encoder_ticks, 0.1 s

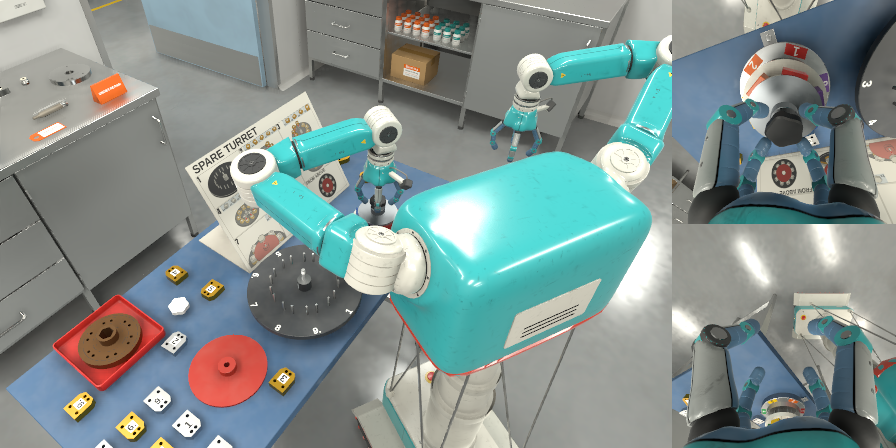R joints 111 86 -95 131 -69 80 108, 337 -286 168, 0 0 -100, -71 71 0, 71, tips 0 -42 123, 42 0 123, 0 42 123, -42 0 123. L joints 84 44 -60 123 -84 98 -115, 339 109 133, 0 -1 -100, -86 51 -1, 48, tips 0 31 123, 30 0 123, 0 -31 123, -31 0 123. Torso joints 407. Base. Camera -421 544 908, 66 -28 -70, -40 -91 -2
3307,3028,972,3543,1268,2956,3278,71,0,-42,123,42,0,123,0,42,123,-42,0,123,3004,2554,1362,3448,1095,3164,745,48,0,31,123,30,0,123,0,-31,123,-31,0,123,407,0,0,2048

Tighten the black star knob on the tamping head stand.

3307,3028,972,3543,1268,2956,3277,71,0,-42,124,42,0,123,0,43,122,-43,0,123,3014,2557,1352,3450,1098,3157,1053,49,0,31,123,31,0,123,0,-31,123,-31,0,123,407,0,0,2048
